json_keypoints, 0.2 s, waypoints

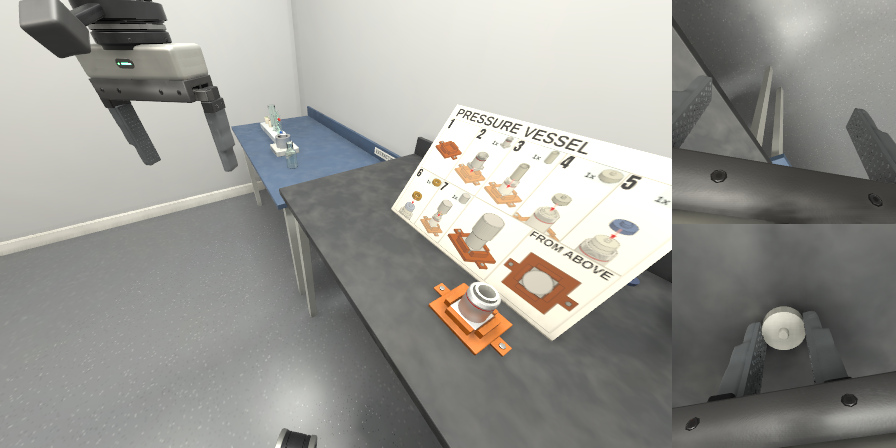R 372 -555 21, 0 0 -100, 94 35 0, 31. L 379 260 267, 0 0 -100, 0 100 0, 110. Base. Camera 124 14 396, 75 12 -65, 16 -99 0
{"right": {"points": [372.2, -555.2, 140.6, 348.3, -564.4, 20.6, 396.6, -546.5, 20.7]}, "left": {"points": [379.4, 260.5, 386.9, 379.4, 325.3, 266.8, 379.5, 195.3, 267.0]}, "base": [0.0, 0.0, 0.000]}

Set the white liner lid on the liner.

{"right": {"points": [371.5, -550.3, 155.6, 352.2, -557.7, 35.6, 391.1, -543.3, 35.6]}, "left": {"points": [379.2, 260.6, 387.0, 379.1, 325.4, 266.9, 379.3, 195.4, 267.2]}}
